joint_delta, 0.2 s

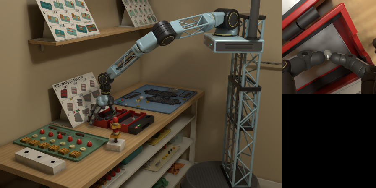R joints -35 94 -44 61 -108 -46 134, 854 203 28, 7 4 -100, 91 41 8, 9, tips 0 -19 159, 30 95 176, 0 13 161, -30 96 176. Torso joints 838. Camera 612 2224 825, 0 -96 -29, -100 0 0

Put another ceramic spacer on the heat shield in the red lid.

R501504500496501501501491t500509495i500500500m500485491r500500500
